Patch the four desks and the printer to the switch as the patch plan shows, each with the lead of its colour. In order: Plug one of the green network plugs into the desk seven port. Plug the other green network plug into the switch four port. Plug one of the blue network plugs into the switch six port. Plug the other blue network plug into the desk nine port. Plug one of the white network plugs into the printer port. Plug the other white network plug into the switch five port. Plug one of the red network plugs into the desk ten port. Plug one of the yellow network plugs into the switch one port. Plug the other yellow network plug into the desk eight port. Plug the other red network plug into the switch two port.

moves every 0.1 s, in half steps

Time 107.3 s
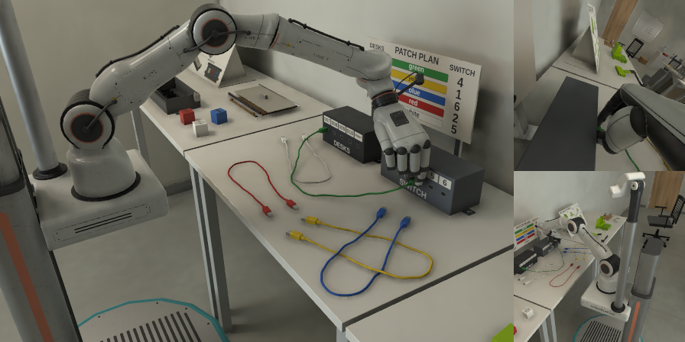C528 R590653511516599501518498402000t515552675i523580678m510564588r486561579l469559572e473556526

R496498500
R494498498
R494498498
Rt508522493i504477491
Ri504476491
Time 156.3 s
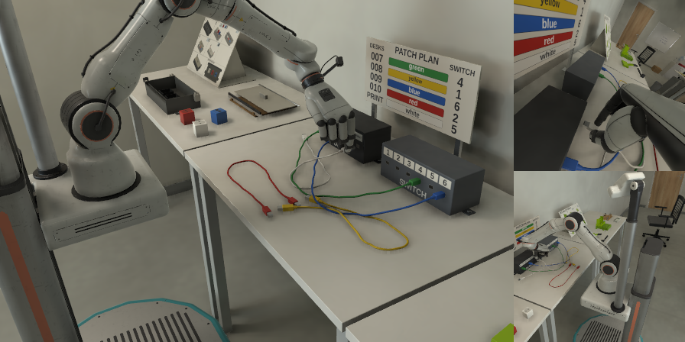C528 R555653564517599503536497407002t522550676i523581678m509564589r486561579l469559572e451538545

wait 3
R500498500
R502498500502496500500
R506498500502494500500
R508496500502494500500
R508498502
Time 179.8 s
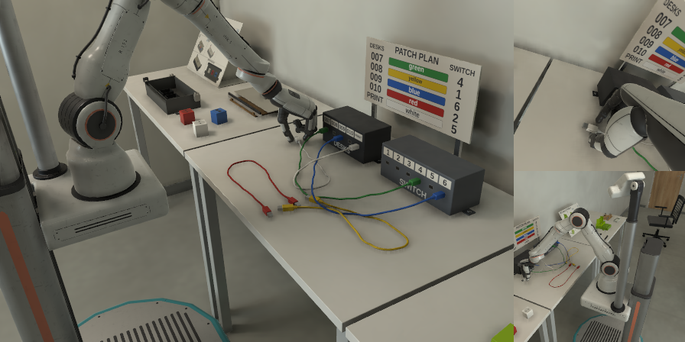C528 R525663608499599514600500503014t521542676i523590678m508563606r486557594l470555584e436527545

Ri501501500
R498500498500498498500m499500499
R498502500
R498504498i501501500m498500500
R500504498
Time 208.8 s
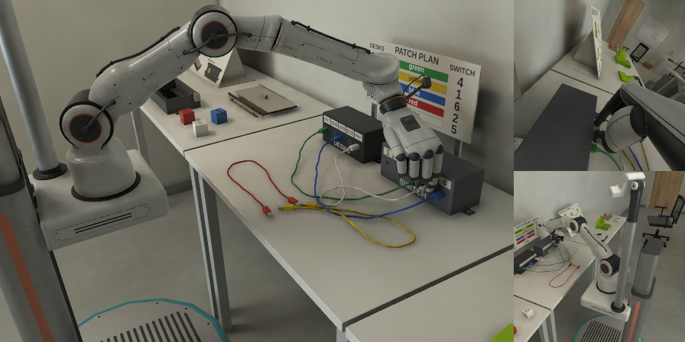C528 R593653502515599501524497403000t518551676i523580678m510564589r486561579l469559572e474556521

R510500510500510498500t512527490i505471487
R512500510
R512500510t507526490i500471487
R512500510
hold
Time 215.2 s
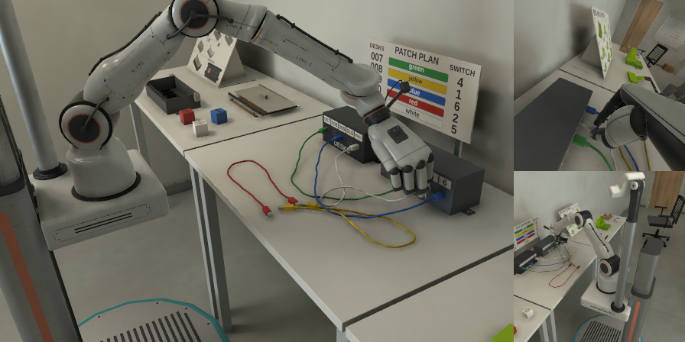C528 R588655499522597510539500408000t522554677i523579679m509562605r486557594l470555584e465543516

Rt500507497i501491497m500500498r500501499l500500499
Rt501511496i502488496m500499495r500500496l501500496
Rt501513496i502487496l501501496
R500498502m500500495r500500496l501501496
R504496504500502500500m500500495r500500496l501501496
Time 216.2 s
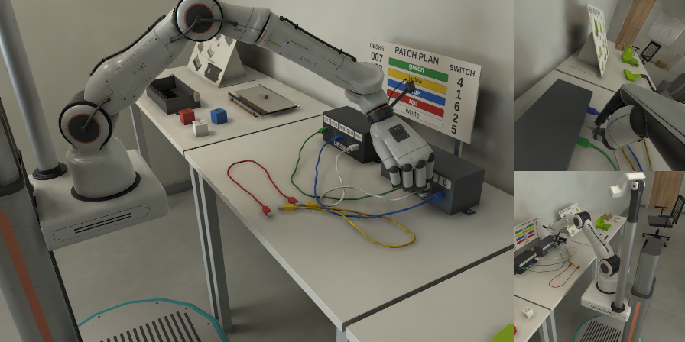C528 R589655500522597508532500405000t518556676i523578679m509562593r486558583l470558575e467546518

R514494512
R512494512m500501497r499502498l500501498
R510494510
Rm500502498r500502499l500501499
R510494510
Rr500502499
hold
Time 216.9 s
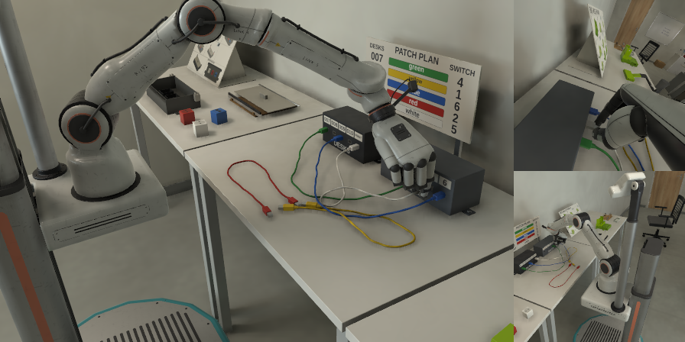C528 R590655501522597508531500405000t518556676i523579679m509564589r486561580l469560572e468547518

hold
R506494506
R500496502500498500500
R498496500
R496498500
hold
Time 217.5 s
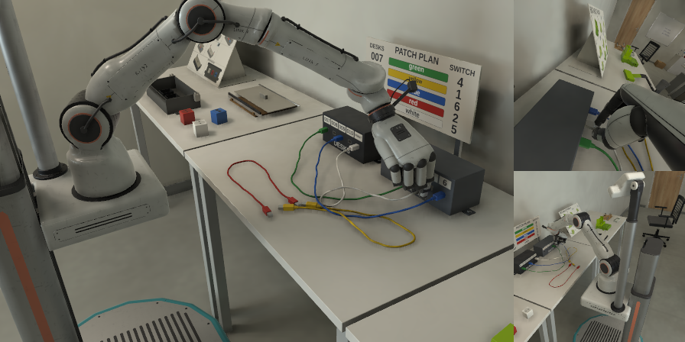C528 R590655500521597508532500405000t519556676i523578679m509564589r486561580l469560572e468547518

hold
R496496500
R494496500
R494498498
hold
hold
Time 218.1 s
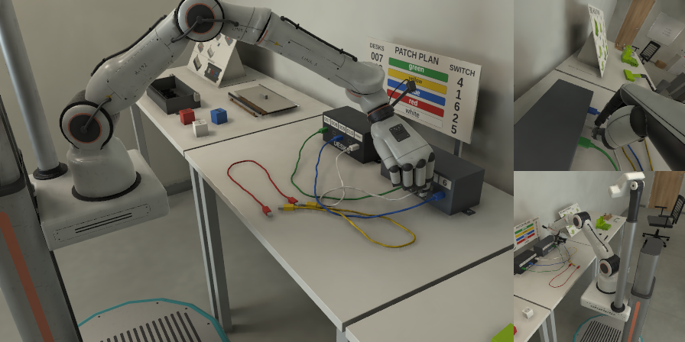C528 R589655500522597508532500405000t520556676i523578679m509564589r486561580l469560572e467546518

R498496500
R500496502t502505498i501493497m500500503r500499502l501499502
R500494502t502496500i500505500m500497509r500495505l502497507
R498494502500498500500t502489500i499510499m499498514r500497512l501497510
R498490500t502488500i499511499r500498510l501498509
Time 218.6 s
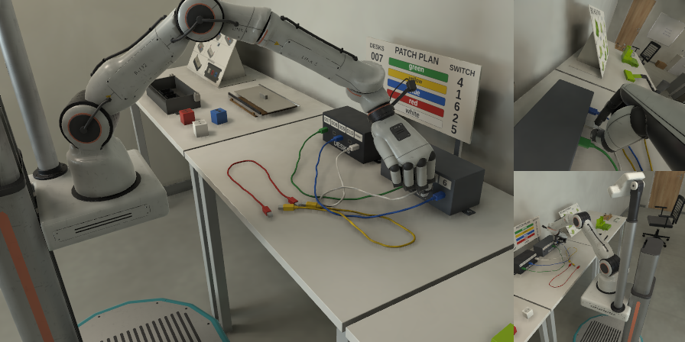C528 R589655501521597508533500406002t522549676i523584678m509562600r486557588l470556580e467546518

R498490500m500500507r500500507l500499505
R498492500i499504500m500500503r500500503l500500502
Rt500497501i500501500r500500502l500499502
hold
hold
R486482500500502500500t500489501i499507500
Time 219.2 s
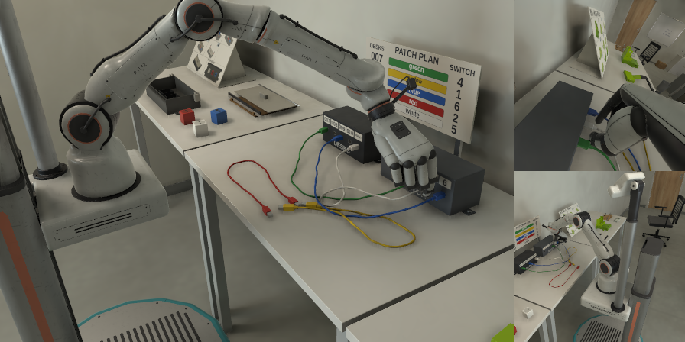C528 R589654500521597508533501406009t521545676i522589678m509562605r486557594l469555585e467546518

R472462502500504498500t500486501i499509500
R450446506500512500500
R430444510500520502500t500498500
R416450516500530504500
R410462524502536504500t500503499
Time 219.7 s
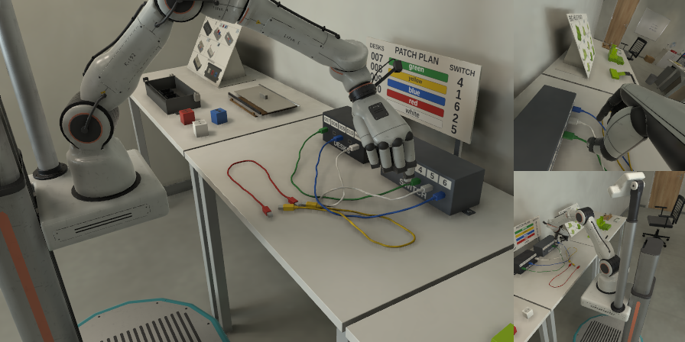C528 R575641502523597505519501402025t521534677i522597678m509562605r486557594l469555585e457534520

R408472528502538506500
R408478528500538506500t500501500
R410484530500538506500
R412490532502538506500
R414494530504540506500
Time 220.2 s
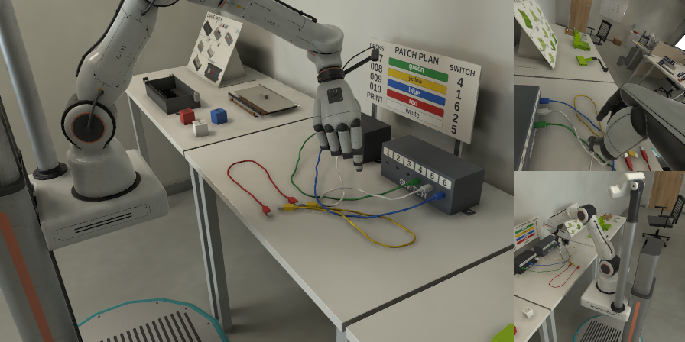C528 R551636510522598498484502401023t521535677i522597678m509562605r486557594l469555585e447527524

R414498528502540506500
R418500528502538506500
R418504530502538506500
R424506528502538506500
R424508526502540506500
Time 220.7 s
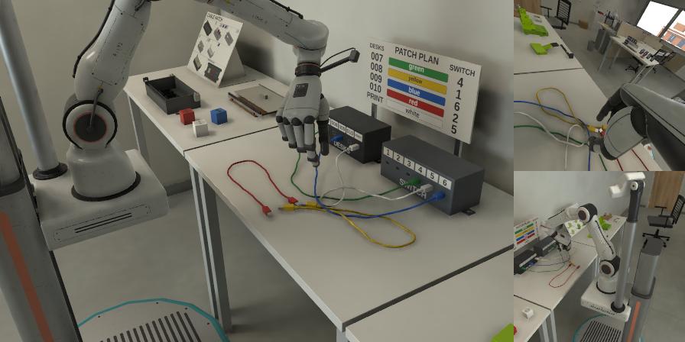C528 R530636518518598493450503413023t521535677i522597678m509562605r486557594l469555585e442525527

R428512524502540506500
R430516524502540508500
R436522522504540508500
R442526520502538506500
R452530514502536506500
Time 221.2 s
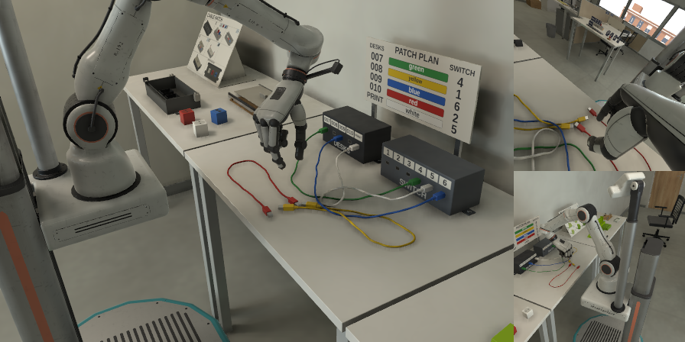C528 R512641524511599488422501437023t521535677i522597678m509562605r486557594l469555585e442525528

R464532510504532506500
R478532504504526504500
R488528500502520502500
R494516498
hold
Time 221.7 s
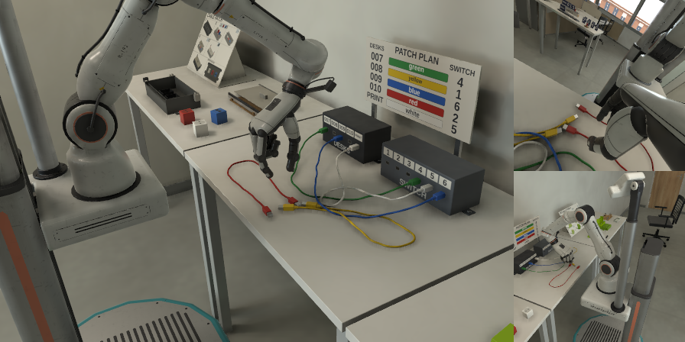C528 R506648526506599487411500455023t521535677i522597678m509562605r486557594l469555585e447528528

R498498498
hold
hold
hold
R506504488500502500500
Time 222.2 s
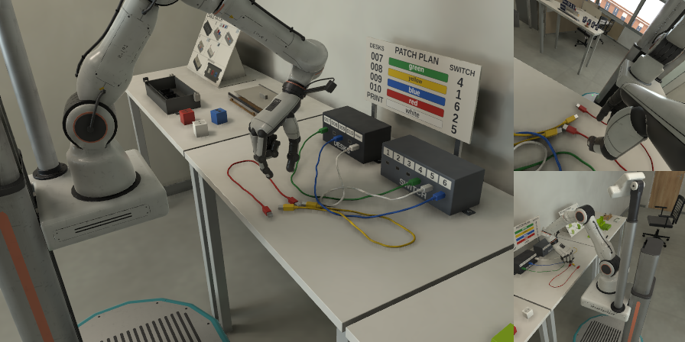C528 R506648525506599488411500455023t521535677i522597678m509562605r486557594l469555585e447528528

R514512476500504500500
R522524466
R524536462500502500500
R518544468
R512544478500502498500
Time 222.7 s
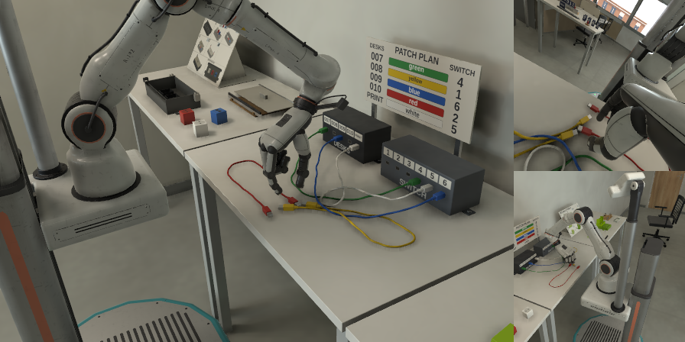C528 R512657517505599487410499457023t521535677i522597678m509562605r486557594l469555585e454533526

R504538488
R500526494
R498512498
hold
hold
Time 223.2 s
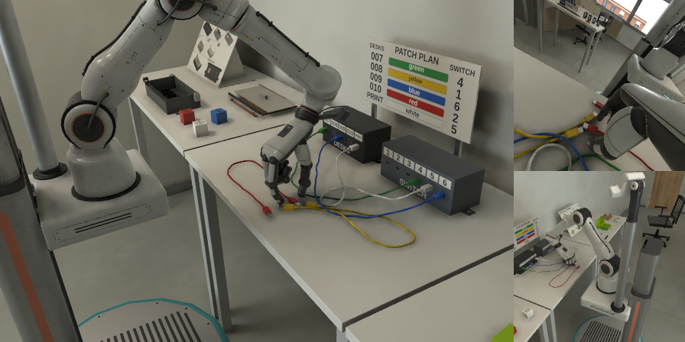C528 R512662516506599487409500458023t521535677i522597678m509562605r486557594l469555585e457536526

hold
R500500500500496500500
R500502500500494500500
R498504500
R498504500
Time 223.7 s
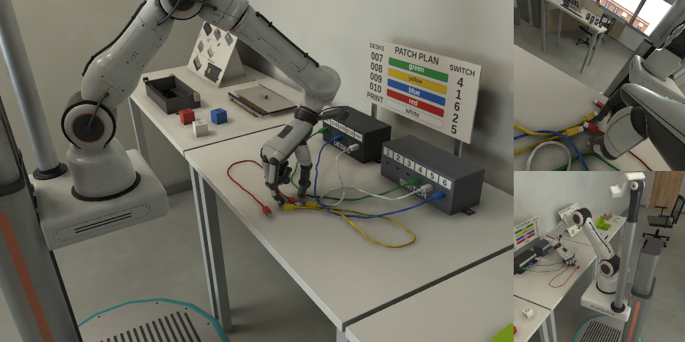C528 R512663516506599487411500455023t521535677i522597678m509562605r486557594l469555585e457536526

R498502500
R498502500
R498504500
R498498500
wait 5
Rt500504500i500498500
Rt500505500i500496500
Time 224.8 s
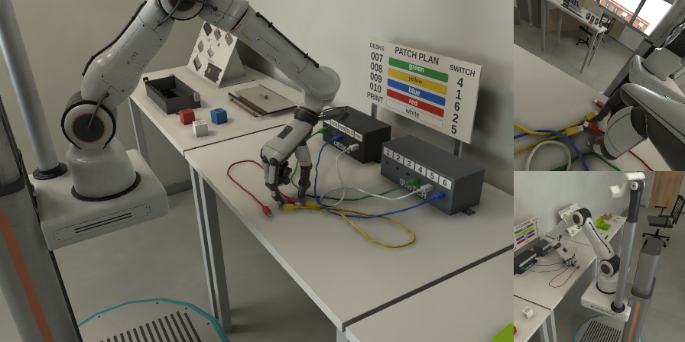C528 R512663516506599487411500455022t522536677i522597678m509562605r486557594l469555585e457536526

R498500500t500505500
Rt500505500i500496500
Rt500505500i500496500
R498500498
Rt499505500i499496500
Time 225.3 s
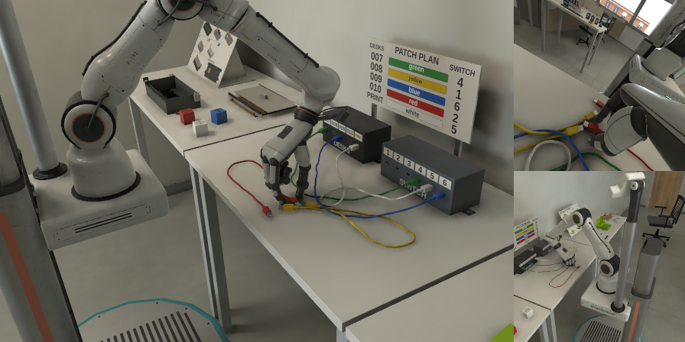C528 R513663517506599488411500455012t522543677i522592678m509562605r486557594l469555585e457536526

Rt500505500i500496500
Rt500505500i500496500
Rt500506499i501495500
Rt499506499i500495500
Ri500495500
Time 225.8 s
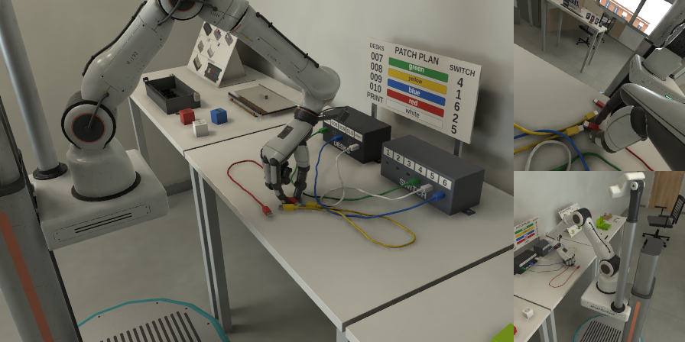C528 R512664516506599488411500455002t522550676i522585678m509562605r486557594l469555585e457536526

Rt500501500i500495500
Rt501503499i501495498l501501499
Rt502512496i502488495m500500496r500501496l501501497
Rt502520493i503482493r500500496l501501496
Rt502521493i503482494m500500495r500500496
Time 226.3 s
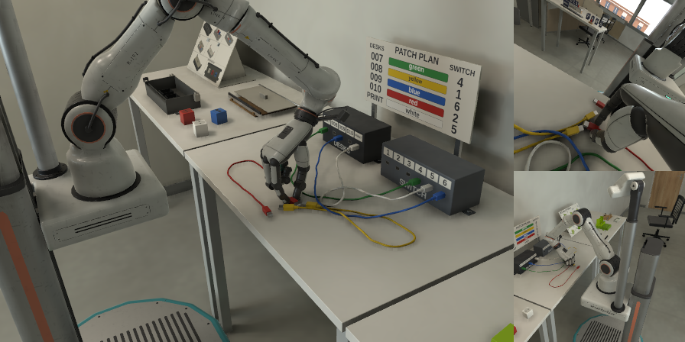C528 R512664516506599487411500455000t522552676i523582677m509562602r486558591l470556582e457536526

Ri503482494m500500495r500500496l501501496
Rt502519493r500500496
Rm500500496r500501496l501501497
Rm500500496r500501496l500501497
hold
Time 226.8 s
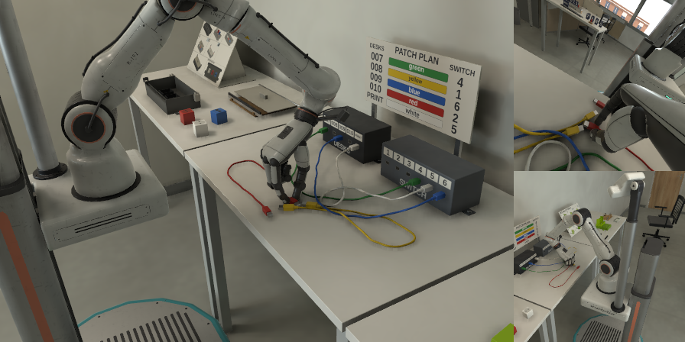C528 R512664516506599487411500455000t522552676i523582678m509563596r486558585l470558577e457536526

Rm500500496r499501496l500501497
Rm500500496r499501496l500501497
R498500498
Rm500501497r500502498l500501498
hold
hold
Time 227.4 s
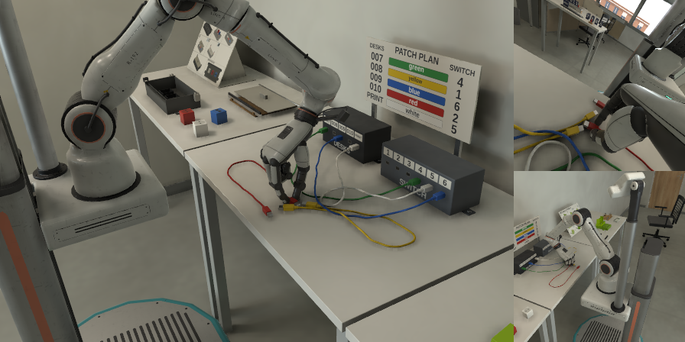C528 R512664516506599487411500455000t522552676i523582678m509564590r486560580l469560573e457536526

R496494502
R494486508
R494470516
R496458522502498500500
R500450532500490500500
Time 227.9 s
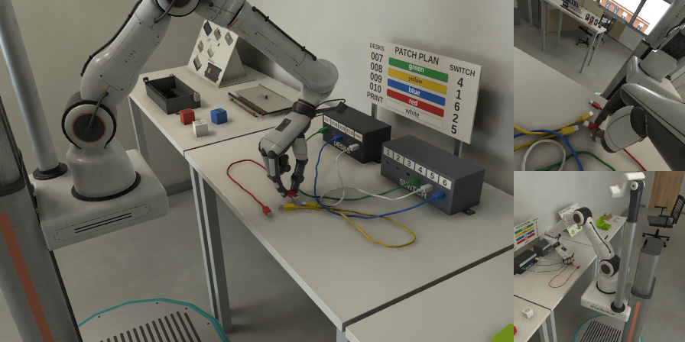C528 R512658519506599488411500455000t522552676i523583678m509564590r486560580l469560572e454533527

R506448540500480500500
R512458544498470500500
R516470542498466498500
R520480542498464498500
R522484542500462498500
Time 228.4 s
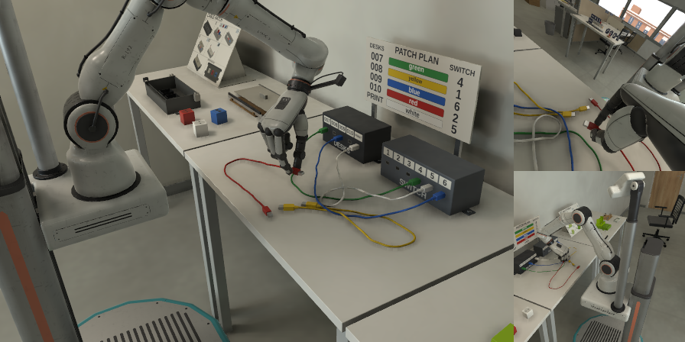C528 R516648531510599489426500432000t522552676i523583678m509564590r486560580l469560572e448530532

R524488542500462498500
R524490542500462498500
R524492540498464498500
R526494540498464498500
R526496540500462498500
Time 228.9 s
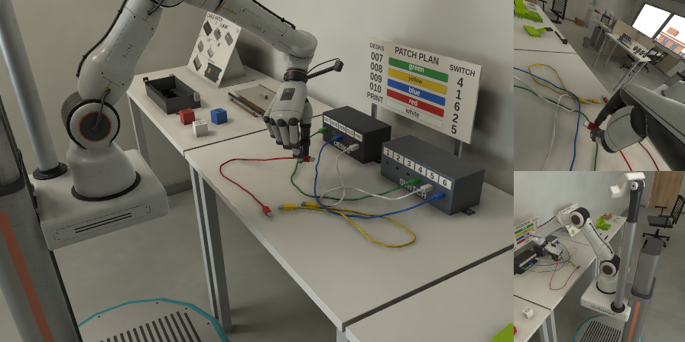C528 R523646543514599493454500411000t522552676i523583678m509564590r486560580l469560572e446530538

R528498540500462496500
R528498540500464496500
R528500540500462498500
R530502538500462498500
R530502538498464498500
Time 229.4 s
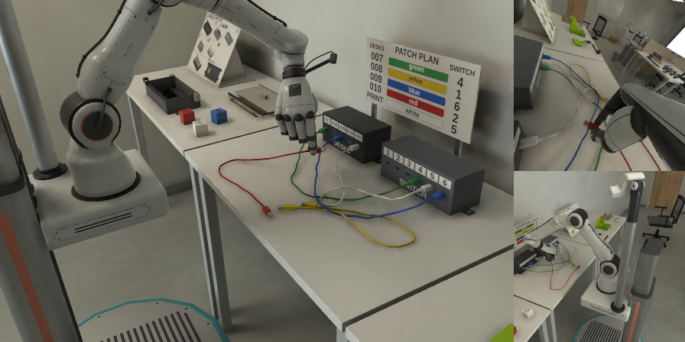C528 R532647554516599498488499401000t522552676i523583678m509564590r486560580l469560572e444531542

R532504540498464498500
R534508540500462498500
R536510542500462498500
R538510542500464498500
R540512540500466498500
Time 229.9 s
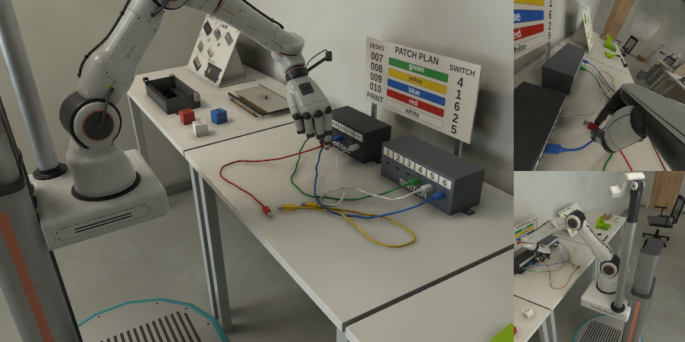C528 R542649566516599501523498403000t522552676i523583678m509564590r486560580l469560572e445533546

R540514538500470496500
R538514530502480496500
R530516518502492498500
R516510506
hold
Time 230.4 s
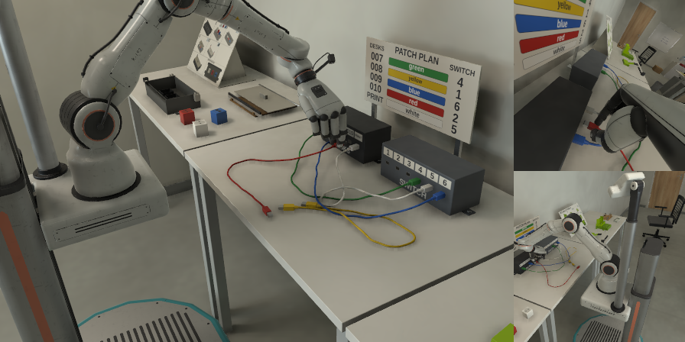C528 R550653573516599504537497407000t522552676i523583678m509564590r486560580l469560572e449538549

hold
hold
hold
R500498498
R502498498500500500500
R504498500498500502500
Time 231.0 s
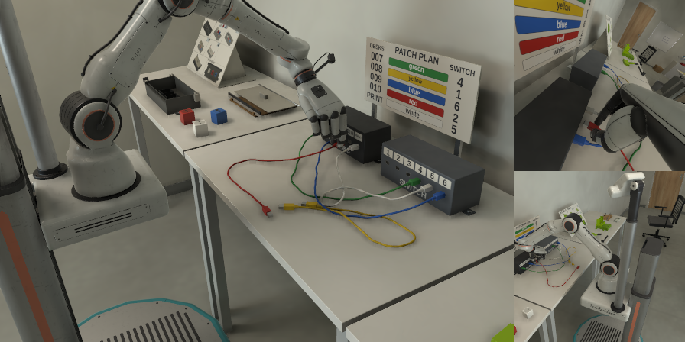C528 R551653573517598504537497407000t522552676i523583678m509564590r486560580l469560572e449538549

R506498504498502506500
R508498506496502506500
R508498502
R508498502500500502500
R506498502
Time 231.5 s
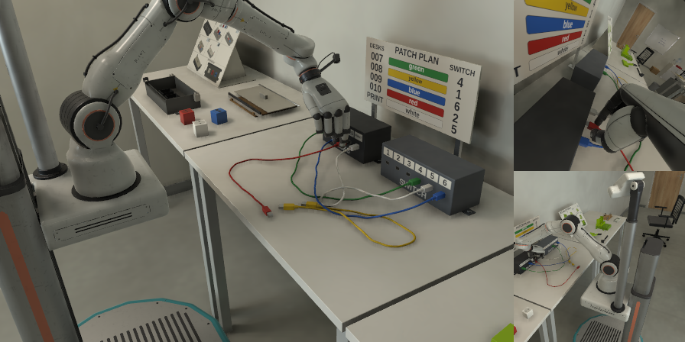C528 R553653574513599502536497407000t522552676i523583678m509564590r486560580l469560572e452541550

R506500500500500500500
R506498500
R506498502
R506498502
R508498502
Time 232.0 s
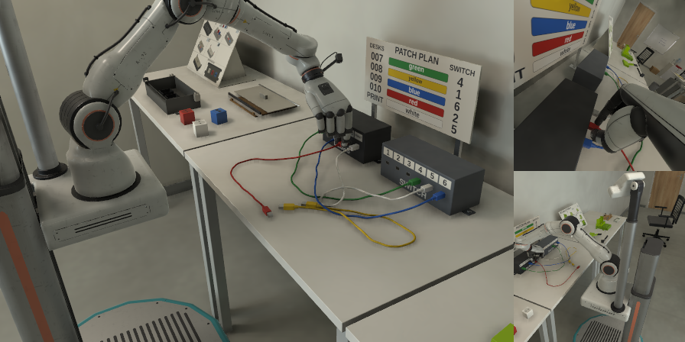C528 R554653575513599501536497407000t521553676i523583678m509564590r486560580l469560572e453543551

R508498502t502518494i503481493m500500499r499501499
hold
hold
hold
R500498500
R498500500
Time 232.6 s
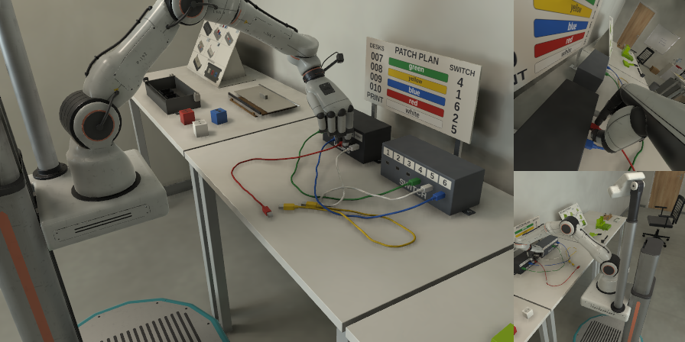C528 R555653575513599501536497407000t521553676i522583678m509564589r485561579l469560572e453544551

hold
R500502500
R500500500
R500496500
R500494500
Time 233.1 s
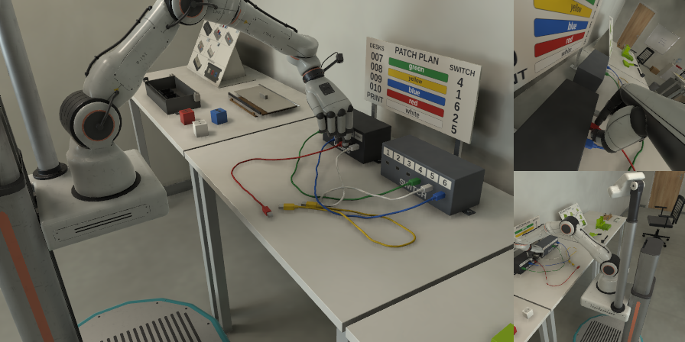C528 R555653575513599501536497407000t521553676i522583678m509564589r485561579l469560572e453543551

R500492500
R502496500
hold
R502500500
R502500500
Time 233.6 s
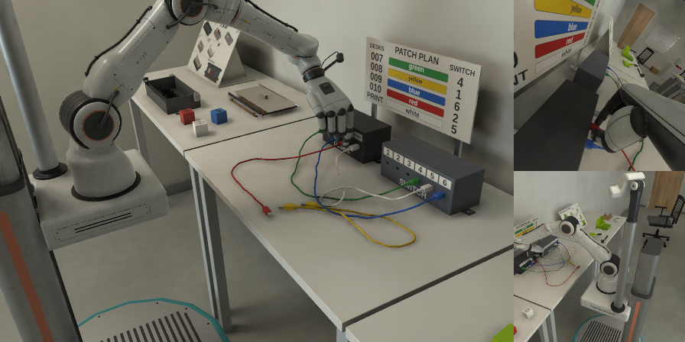C528 R555653575513599501536497407000t521553676i522583678m509564589r485561579l469560572e453544551

Rt504518494
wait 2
R500498500t505524491i505474489
Rt505525491i505473489
R502498500502506500500t504527490i505472488
R506498504502514500500
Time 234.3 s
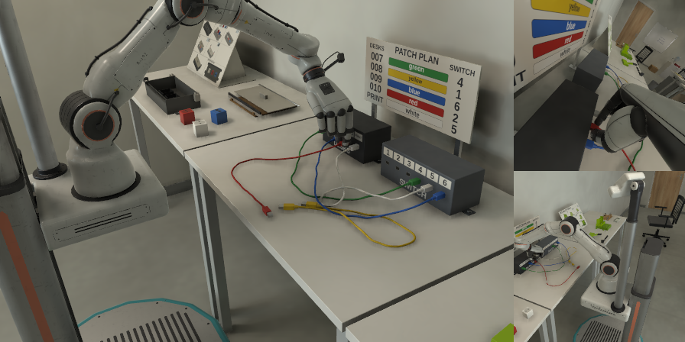C528 R555653575513599502533497406000t521553676i523582678m509564589r485561579l469560572e454544551

R508500506500516500500
R510500506500514500500
R510498506500510498500
R512500508500510498500t507526490
R514500508
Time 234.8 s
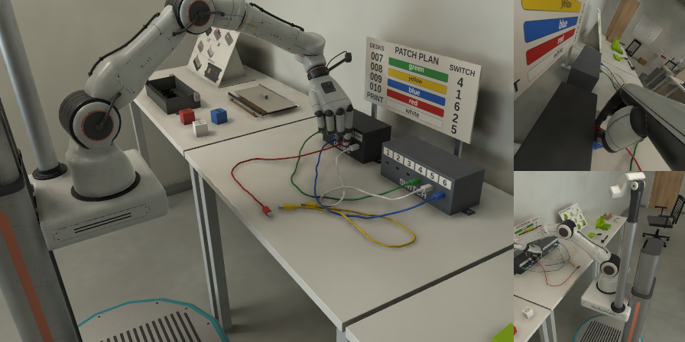C528 R556653576513599499521497402000t518554675i522583678m509564589r485561579l469560572e457550554

R516500508
Rt509525490
hold
Rt511525491
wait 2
R502498502
R498498498t512525491
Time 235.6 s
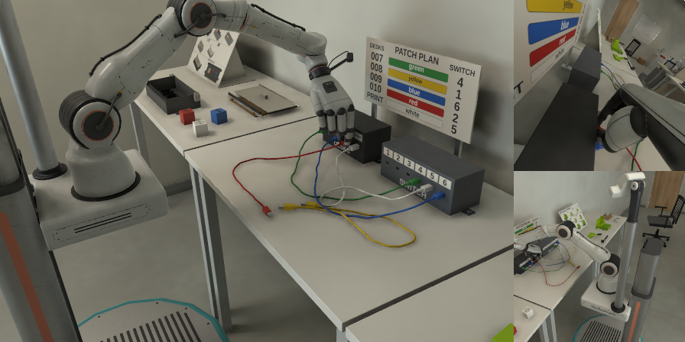C528 R557653576513599499521496402000t517554675i522583678m509564589r485561579l469560572e458551554

R496498498502500500500
R496498498
hold
R498500498
hold
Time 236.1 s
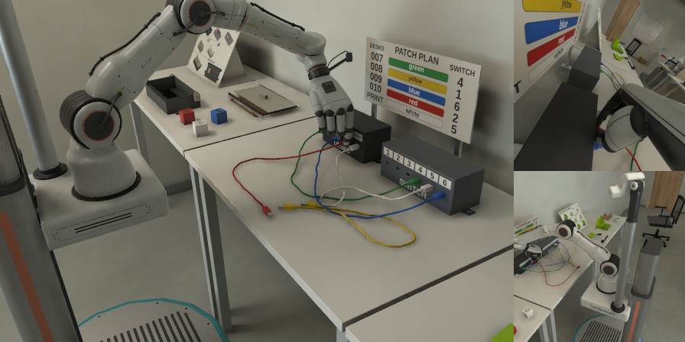C528 R556653576513599500521497402000t519553675i523583678m509564589r485561579l469560572e457550554

hold
R496498496
R494498496
R494500496
Rt509527490i504473489
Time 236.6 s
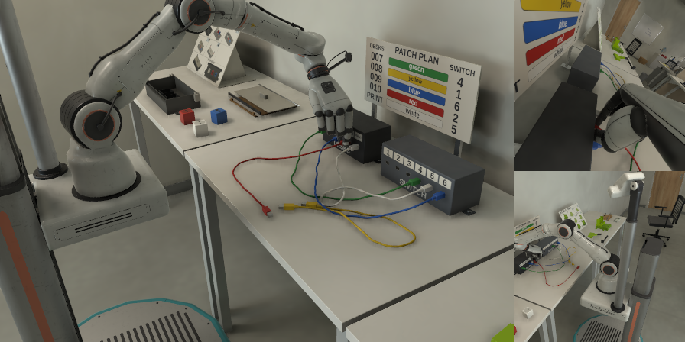C528 R556653576513599500522497402000t521553676i523582677m509564589r485561579l469560572e457549554

hold
hold
hold
R498498496500500500500t505514496i502487496
R498496498t499500500i500500501
Rt500499500i500501500
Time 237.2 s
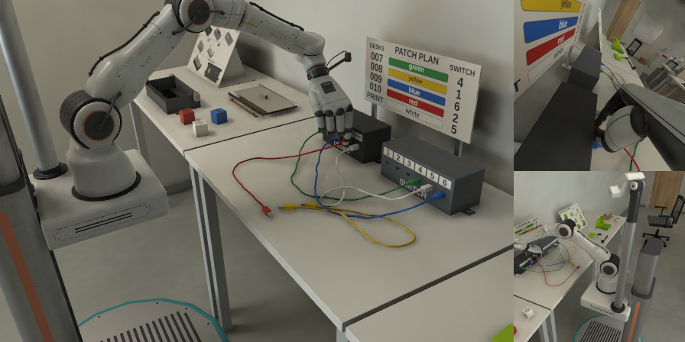C528 R556653576513599500522497403001t521551676i522583678m509564589r485561579l469560572e457549554

R498494498t500499500i500501500
R498492498t501498500i500501499
R500490498t500498499i499502499
Rt500497499i499503499
hold
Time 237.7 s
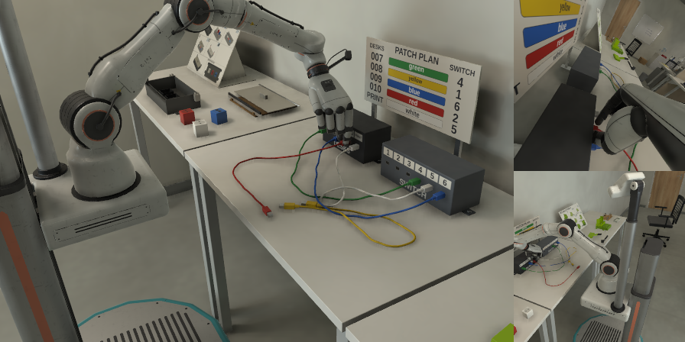C528 R556652576513599500522497402005t521548676i522586677m509564589r485561579l469560572e456548553

R498498498t500497501m500498507r500500504l501497504
Rt501497501i500501501r500499505
R496496498t501492501i500504500m500499505r501499505l500499503
R488482492t501486501i500508501m500500503l501497504
R478466482502498500500t500484501i499508500m500500503r501497506l501497504
